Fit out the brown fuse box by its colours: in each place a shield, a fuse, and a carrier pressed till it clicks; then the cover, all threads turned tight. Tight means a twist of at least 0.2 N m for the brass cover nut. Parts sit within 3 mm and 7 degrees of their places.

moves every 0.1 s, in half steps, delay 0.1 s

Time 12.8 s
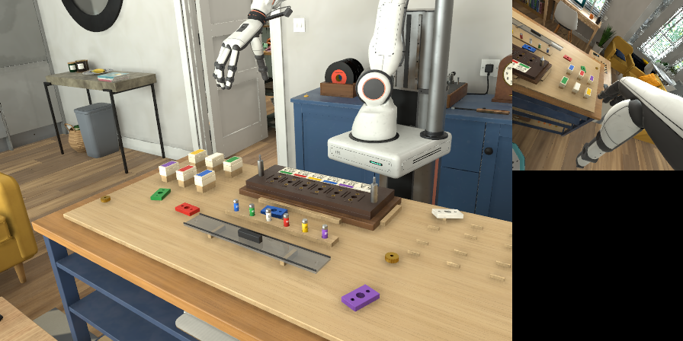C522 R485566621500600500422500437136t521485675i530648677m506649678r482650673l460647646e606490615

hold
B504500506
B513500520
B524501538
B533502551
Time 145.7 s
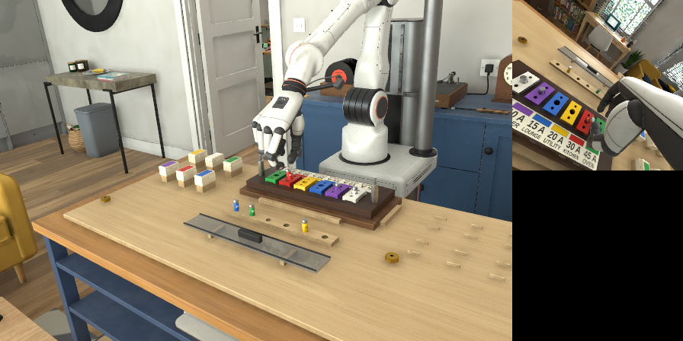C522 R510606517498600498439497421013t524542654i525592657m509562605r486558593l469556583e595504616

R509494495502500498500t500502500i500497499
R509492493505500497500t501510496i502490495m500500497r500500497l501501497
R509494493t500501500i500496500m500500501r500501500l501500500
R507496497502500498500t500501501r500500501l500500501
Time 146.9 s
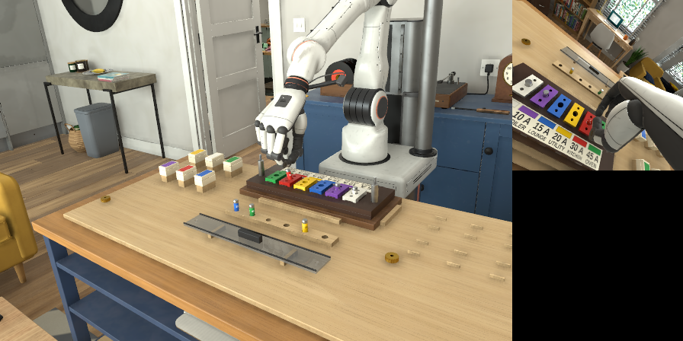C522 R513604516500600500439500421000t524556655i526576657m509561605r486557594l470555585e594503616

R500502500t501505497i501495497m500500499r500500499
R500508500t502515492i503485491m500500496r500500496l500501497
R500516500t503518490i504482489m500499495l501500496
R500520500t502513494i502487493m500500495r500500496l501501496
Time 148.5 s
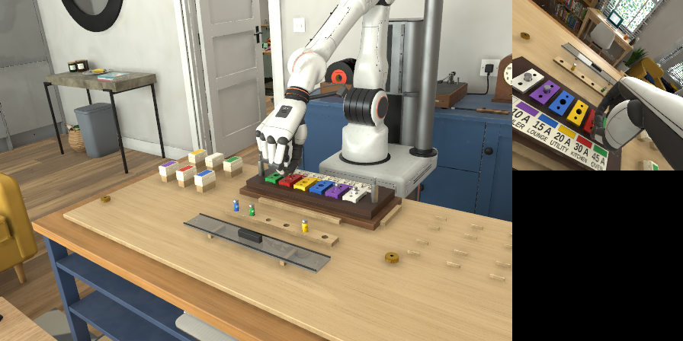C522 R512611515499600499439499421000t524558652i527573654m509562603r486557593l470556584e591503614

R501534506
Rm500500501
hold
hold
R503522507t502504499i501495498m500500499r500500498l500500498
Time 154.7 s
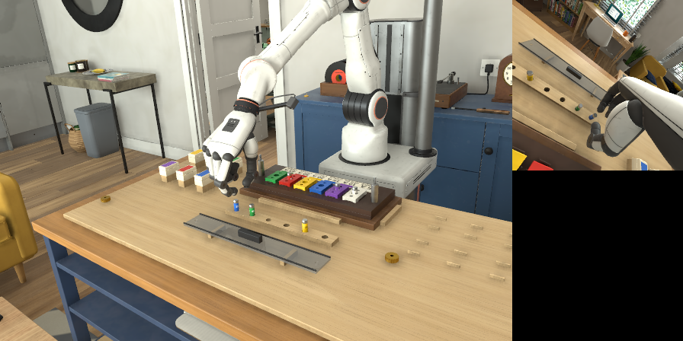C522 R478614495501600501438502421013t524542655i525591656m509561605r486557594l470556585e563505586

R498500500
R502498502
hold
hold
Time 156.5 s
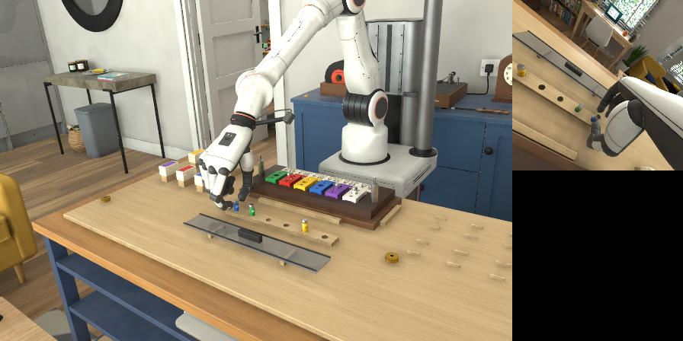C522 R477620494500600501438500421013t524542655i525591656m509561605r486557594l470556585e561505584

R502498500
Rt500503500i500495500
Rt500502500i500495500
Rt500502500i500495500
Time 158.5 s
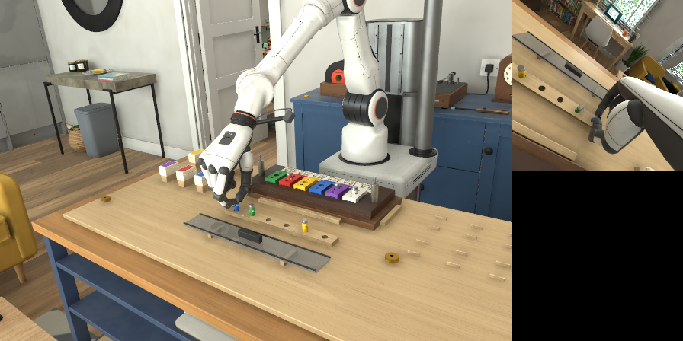C522 R477618494500600500438500422000t524552654i526580657m509562592r486559582l469558574e561505585

R501466504t504525486m500501498r500502498
R506458503t504524487i506475484m500501498r499502498
R533456507t503520490i505479487m500501497r499502498l500501498
R565456511498500500500t502516493i504482490m500501496r499501497
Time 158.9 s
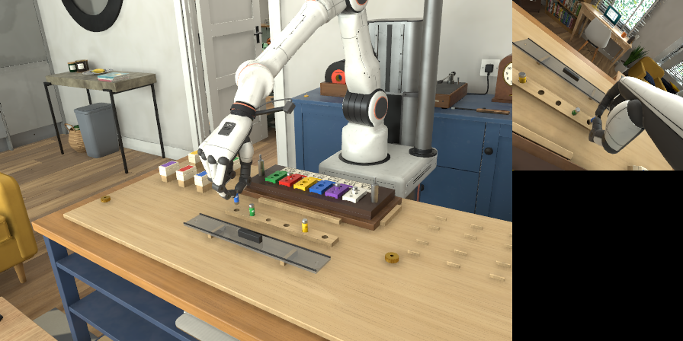C522 R479611494500600500438500422000t524552654i526579657m509564589r486561580l469559572e566504588

R591462515498500502500t502512494i503485492m500501498r500501498
R603470517t502515493i503483490m500500501
R609476518500500500500t503518491i504481488r500500501l501500501
R607478517t503521489i505478486m500499502
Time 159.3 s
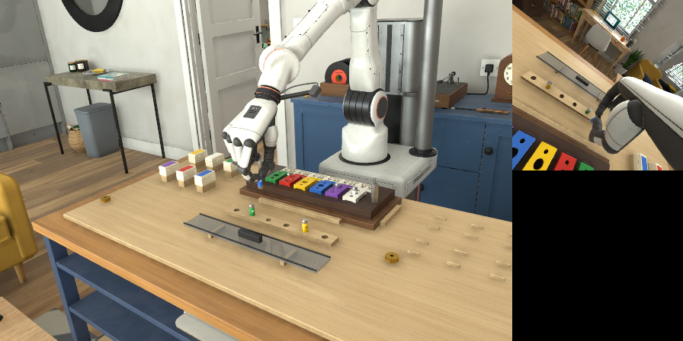C522 R499604497498600499438498422000t524552654i526579657m509565587r486562578l468560571e581501602

R607482517500498498500t504523488i505476485l501499501
R609486516500498498500t504526486i505474483
R603498515
R587510514500500498500i506474482
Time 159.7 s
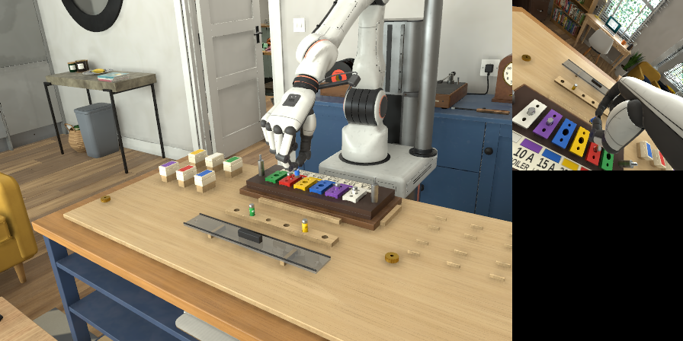C522 R522600500497600498438496421000t524552654i526579657m509564589r486562579l469559572e589503617

R553524508
R518532503500498498500
R502524500
R500508500
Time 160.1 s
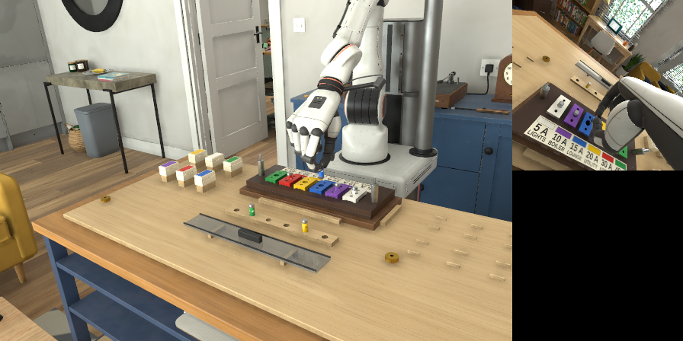C522 R531605502497600498439496421000t524552654i526579657m509564589r486562579l469559572e589504620

hold
hold
hold
hold
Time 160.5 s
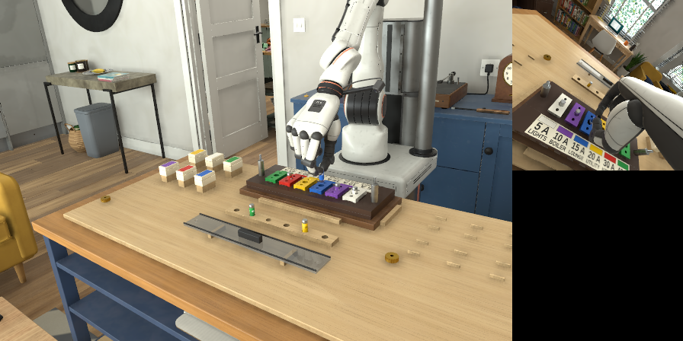C522 R531606502498600498439497421000t524552654i526579657m509564589r486562579l469559572e589503620

hold
R498500500
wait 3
R498508502
R498518502
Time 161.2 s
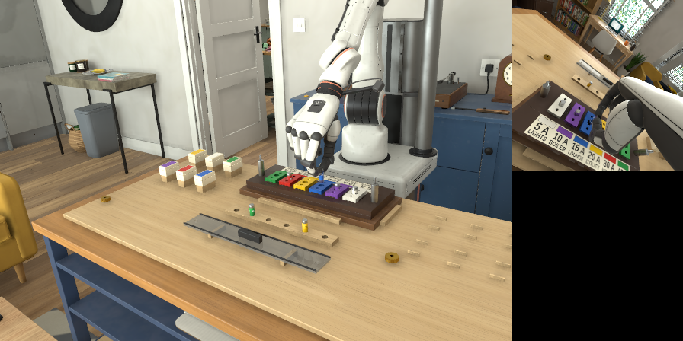C522 R531606502498600497439497421000t524552654i526579657m509564589r486562579l469559572e589503619

R500522500
R500518500
R500512502
hold
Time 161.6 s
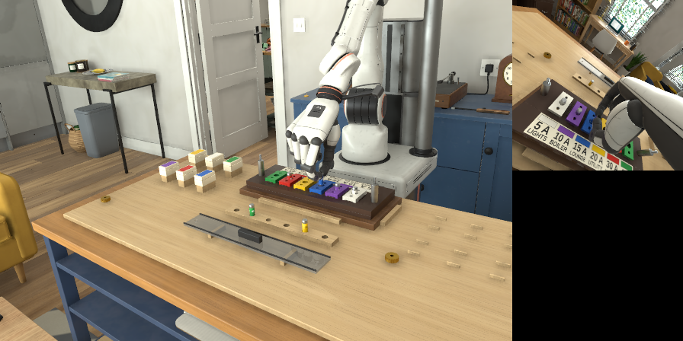C522 R531609501498600497439496421000t524552654i526579657m509564589r486562579l469559572e588503618

hold
R500514502
R502518502
R502524502
R502530502
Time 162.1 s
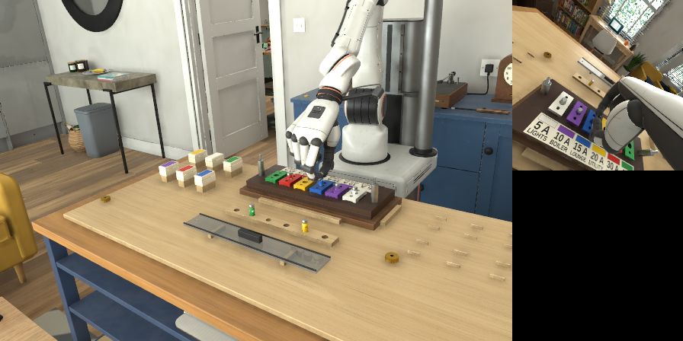C522 R531610501497600497439496421000t524552654i526579657m509564589r486562579l469559572e588503617

R500534502
R499538504
R499538504
R500528502
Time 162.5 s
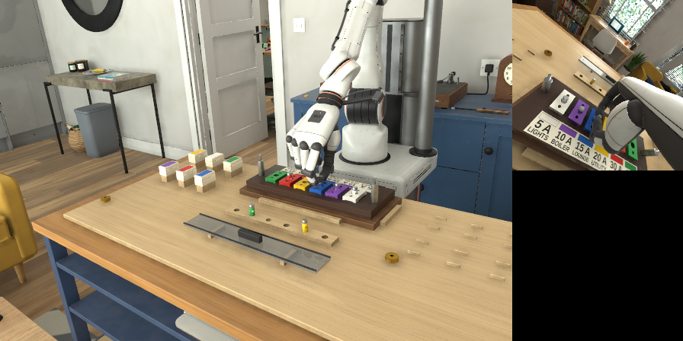C522 R531614501498600497439496421000t523552654i526579656m509564589r486562579l469559572e587503615

hold
Ri506475484
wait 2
R502510502t503514494i503486493
R502504500t500499500i500499500
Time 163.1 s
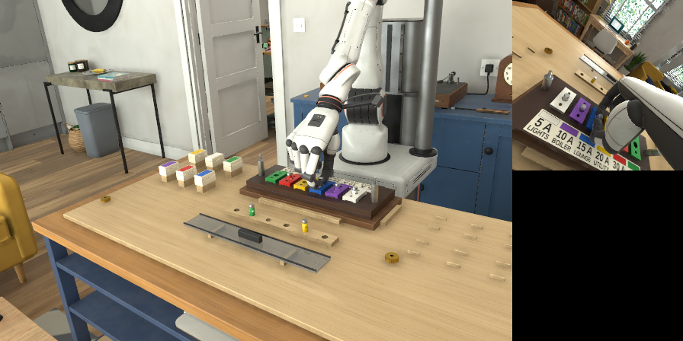C522 R531614501498600497439496421000t522552654i526579656m509564589r486562579l469559572e587503615

R502502498i500501500
R502502500t500498500i499502500
R500498502t500499500i499502500
R500492502t500498500i499503500
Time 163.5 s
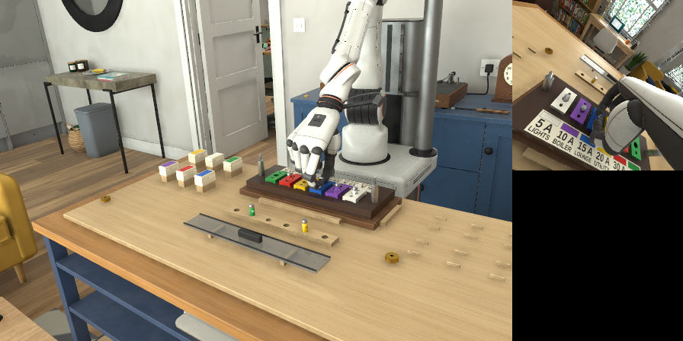C522 R531614501498600497439497421002t522549654i526581656m509564589r486562579l469559572e587503615

R498482502t501491502i499511500m500498506r500498505l501498505
R495472503t502492500m500497510l500498504
R491466509t502496500m500497511r500497509l501498508
R488466510m499500509r500499506l501499504
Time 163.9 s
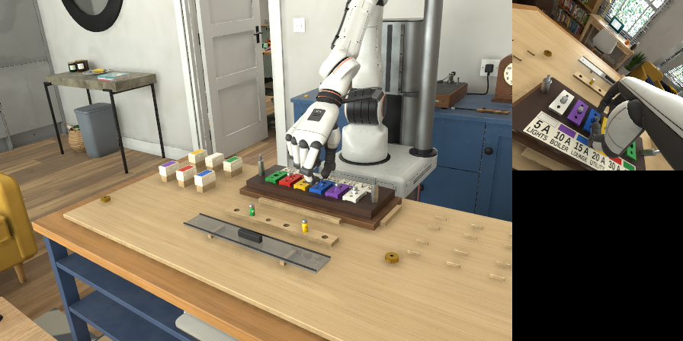C522 R530609502498600497439496421014t524541654i525591656m509561599r486559585l469557577e588503618

R493478507m499501506r500500505
Rr500500503l500500502
Rm500500502r500500503
Rr500500503l500500502
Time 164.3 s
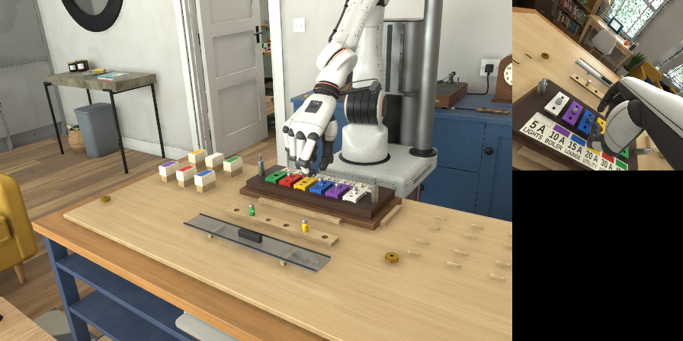C522 R529606503498600497439497421014t524542654i525592656m509561604r486558591l469556581e589503619

R498498498r500499502l501500502
R492496483l501500502
R487494464r500499501
R479492436500502498500l500499502
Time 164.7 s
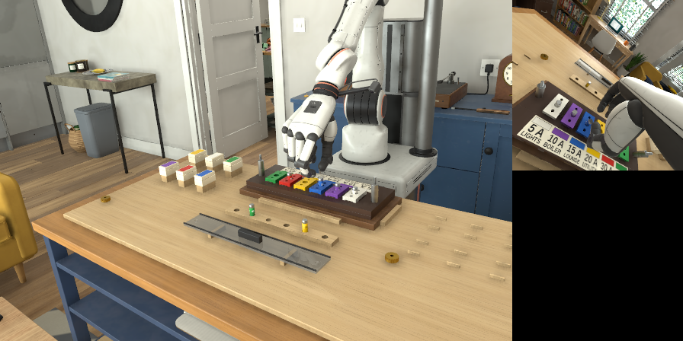C522 R528606499498600498439497421014t524542654i525592656m509561605r486557593l470556583e587503615

R472494415502502498500
R467504402502500498500
R466516398l501500500
R469530405
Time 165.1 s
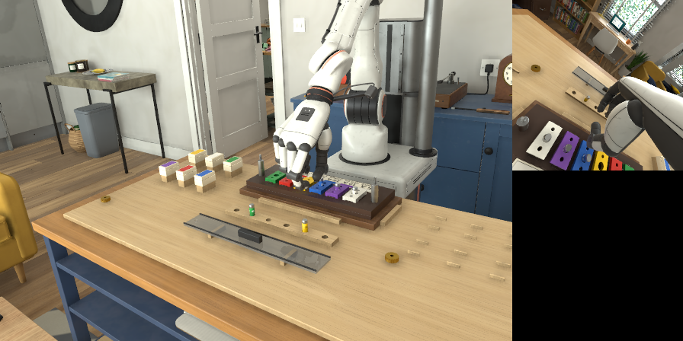C522 R520608476500600500438500421014t524542654i525592656m509561605r486557594l470555585e577502594

R472536415498500500500
R478532438
R487522464498502502500
R494510487
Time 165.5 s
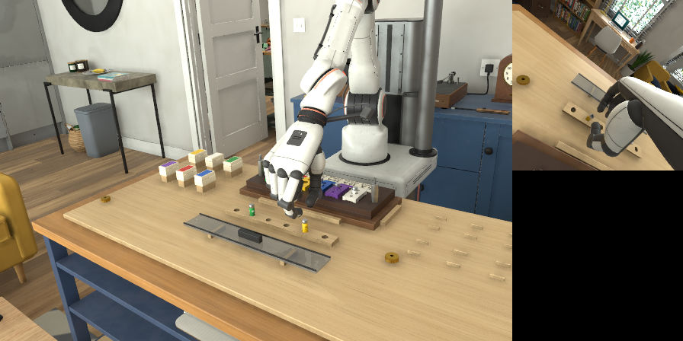C522 R517614464501600501438501422013t524542654i525592656m509561605r486557594l470555585e570505579

R498500498
hold
hold
hold
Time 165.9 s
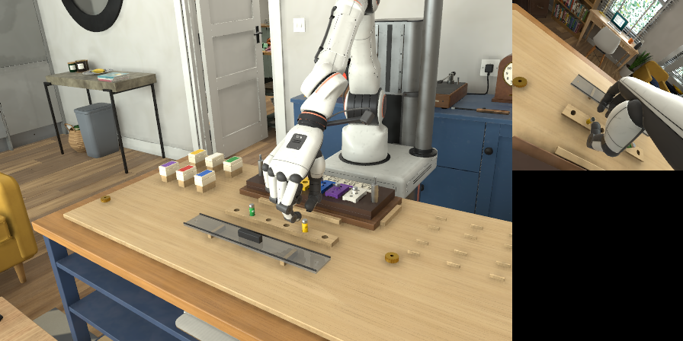C522 R516614463500600500438500422013t524542654i525592656m509561605r486557594l470555585e570505578

hold
hold
R501498504
hold
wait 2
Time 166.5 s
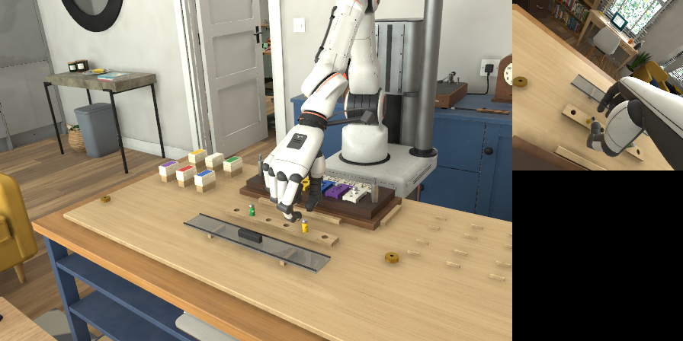C522 R517614464500600500438500422013t524542654i525592656m509561605r486557594l470555585e570505579

R502510502
R502522500
R502526500
R502520500
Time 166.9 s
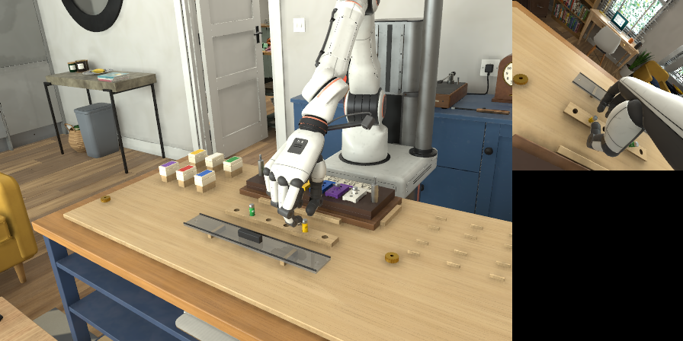C522 R517618463500600500438500422013t524542654i525592656m509561605r486557594l470555585e570506577

R502512502
hold
R499498504
Rt500502500i500498500
Rt500505500i500496500
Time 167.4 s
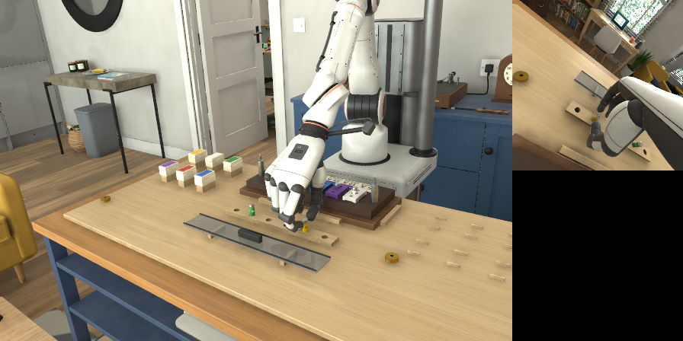C522 R517620464500600500438500422013t524542654i525592656m509561605r486557594l470555585e569506576

Ri500496500
Ri500495500
Rt500502500i500495500
Ri500495500
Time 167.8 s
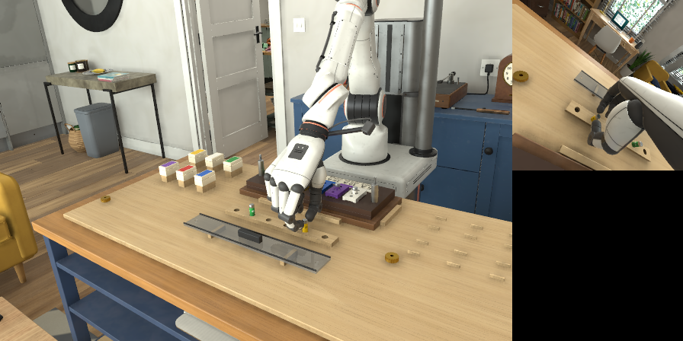C522 R517620464500600500438500422006t524547654i525587657m509561605r486557594l470555585e569506576

Rt500502500i500495500
Rt500503500i501495500
Rt500503500i501495500
Rt500504500i501495500
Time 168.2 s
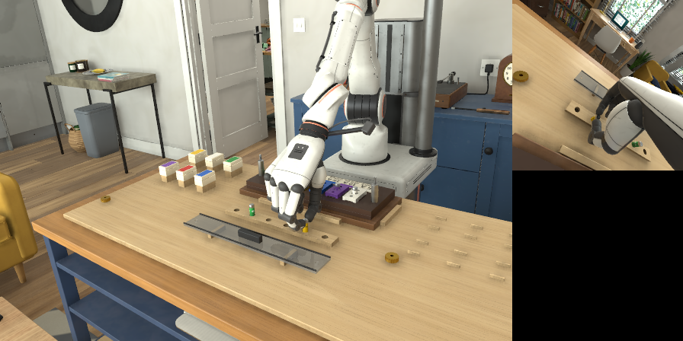C522 R517620464500600500438500422001t524549655i526582657m509561605r486557594l470555585e569506576

Rt500501499i500498499
Rt501504498i501496497m500501497r500501497l500501497
Rt501507496i501493495m500500495r500500496l501500496
Rt501508496i501492495r500500496l501501496
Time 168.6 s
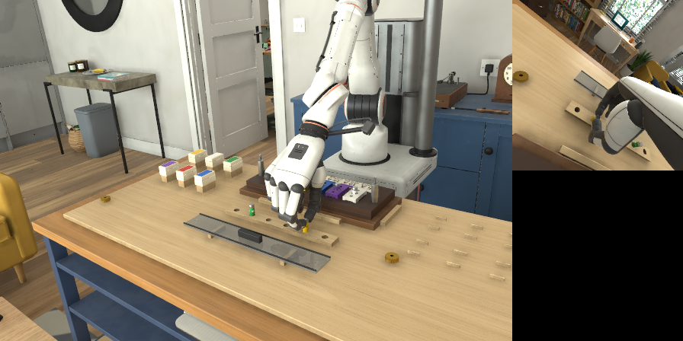C522 R517620464500600500438500422000t524550654i526580656m509562603r486558592l470556583e569506576

Rt501509496i501491496m500500495r500500496l501501496
Rt501508497m500500496r500500496
Rm500500496r500501496l500501497
Rm500500496r500501496l500501497
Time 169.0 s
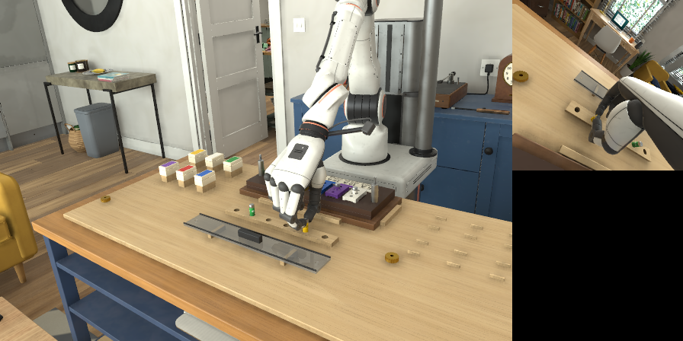C522 R517620464500600500438500422000t524551654i526579656m509562597r486557587l470557578e569506576

Rm500500496r500501496l500501497
Rt502511496i502489495m500501496r499501496l500501497
R500494502t503519491i504482490r499502498
R500488502t504526486i505476484m500502498r499502498
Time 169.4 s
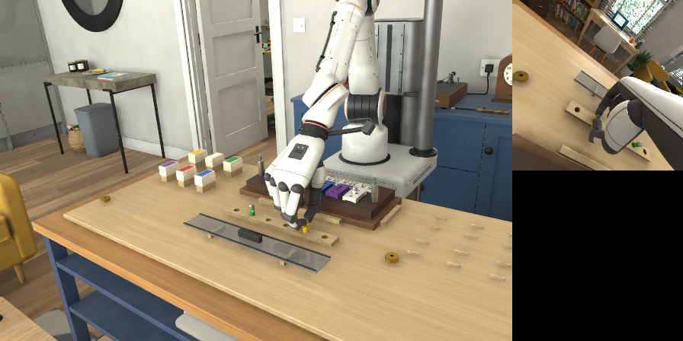C522 R517620464500600500438500422000t524551654i526580657m509562592r486559582l469559574e569506576

R500482502i506475484l500500499
R502476502t504525486i506474483m500501499r500502498
R501470504m500500499
R501466506
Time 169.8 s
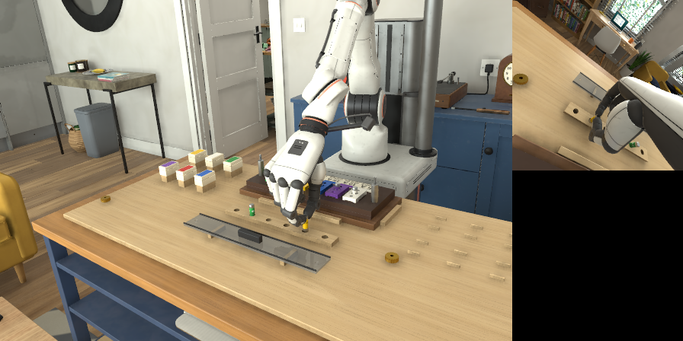C522 R517616464500600500437500422000t524553653i526580657m509564590r486561580l469559573e570505578

R502460527
R505456551
R507460576498498500500
R509468590
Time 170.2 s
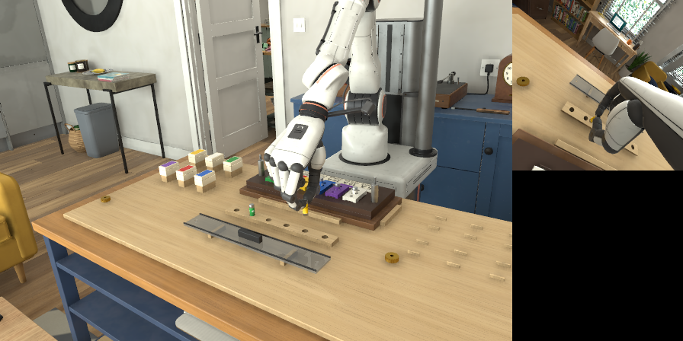C522 R518607471500600499438499422000t524553653i526580657m509564590r486561580l469559573e575502590

R509474596500500500500
R510474596500500502500
R510480596
R510488596
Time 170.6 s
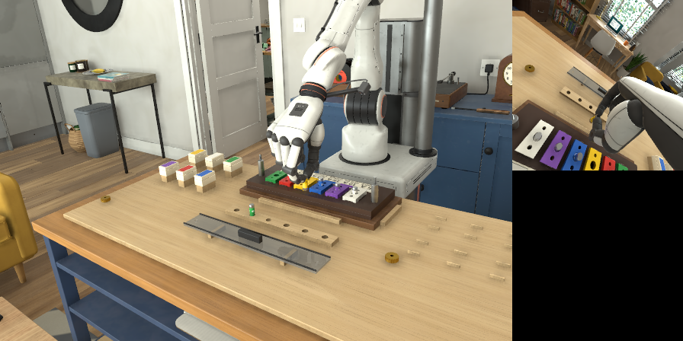C522 R520601494498600497438496422000t524553653i526580657m509564590r486561580l469559573e585502610

R508502586502498498500
R508512574502498500500
R504522545502500500500
R500524516
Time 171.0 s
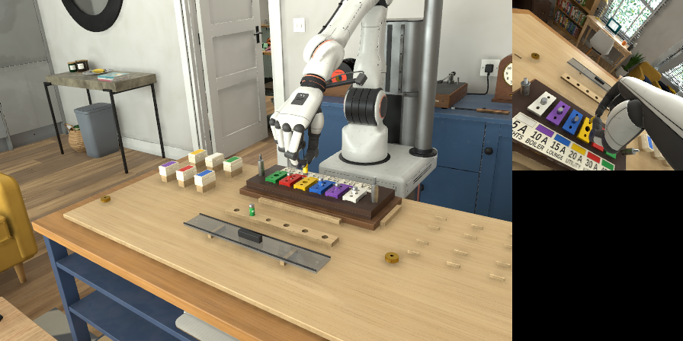C522 R522603508497600496439496421000t524553653i526580657m509564590r486561580l469559573e593504621

R498518502
hold
R500500500
hold
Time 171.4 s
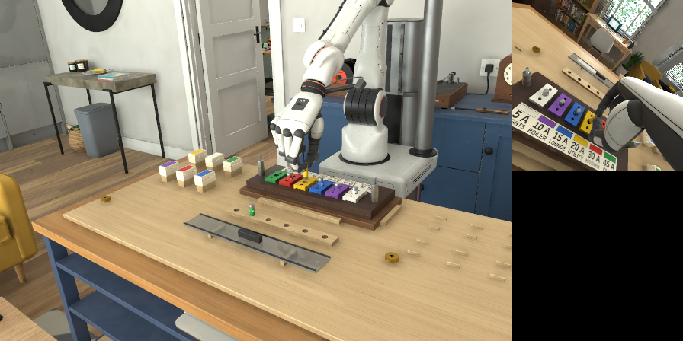C522 R522606509498600497439497421000t524553653i526580657m509564590r486561580l469559573e593504620

R500500500
R498508500
R496516499
R496520501
